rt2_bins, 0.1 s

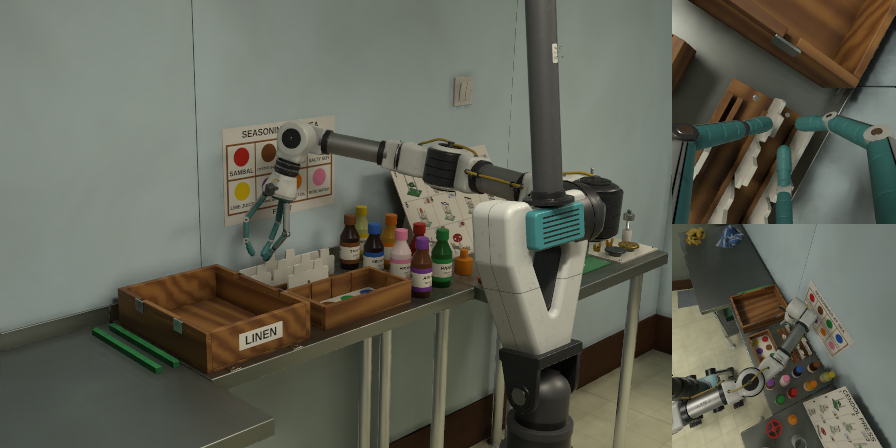R 766 99 928, 14 27 -95, 99 5 16, 27, tips 0 -20 200, 17 10 199, -17 10 199. Base. Camera -880 1228 1555, 74 -61 -27, -64 -77 1

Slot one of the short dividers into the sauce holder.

0 128 128 126 128 128 128 215 128 128 128 128 128 128 128 128 128 128 128 128
